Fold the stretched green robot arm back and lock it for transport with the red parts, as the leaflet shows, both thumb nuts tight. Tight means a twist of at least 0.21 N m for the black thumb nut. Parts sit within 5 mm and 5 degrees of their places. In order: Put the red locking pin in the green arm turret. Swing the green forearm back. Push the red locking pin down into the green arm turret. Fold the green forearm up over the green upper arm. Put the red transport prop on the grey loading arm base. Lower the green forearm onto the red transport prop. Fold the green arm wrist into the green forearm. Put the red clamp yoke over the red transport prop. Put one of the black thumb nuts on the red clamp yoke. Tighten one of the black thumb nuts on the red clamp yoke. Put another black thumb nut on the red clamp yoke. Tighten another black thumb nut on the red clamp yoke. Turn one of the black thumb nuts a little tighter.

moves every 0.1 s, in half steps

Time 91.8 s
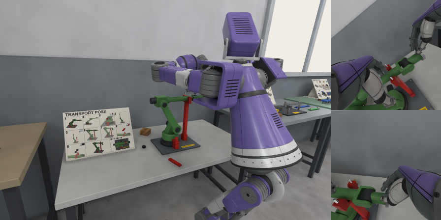C517 R571558570452585477471509595008t515535625i524558625m506558625r490540566e674506535 L546552538500600501543501410067t515494624i524413625m507412625r490459566e493517477

R483532498499500502500 L469490405e447478438
R496530500498500504500 L467492404e450470433
R504524500497500505500 L468490411e458478437
R506526501496500507500 L481494442e472490458
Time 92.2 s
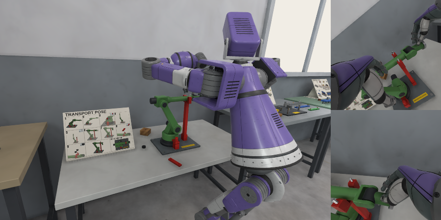C517 R569563570450584477471509595008t515535625i524558625m506558624r490540566e672506536 L539550518500600501543501410067t515494624i524413625m507412625r490459566e482513463

R508532502494500511500m500501501 L493500478
R505534503493500512500
R504538500492500511500m500501502
R501536498493500510500
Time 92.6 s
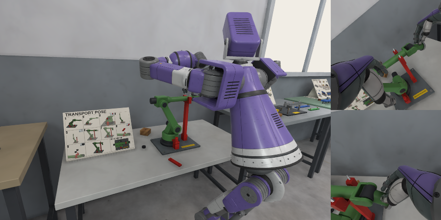C517 R570569570444578474470510595008t515535625i524558625m506559625r490540566e674510536 L539550516500600500543500410067t515494624i524413625m507412625r490459566e481512461

R497534496494500511500
R492532494493500512500
R490532493493500512500m500498499
R486530493493500512500
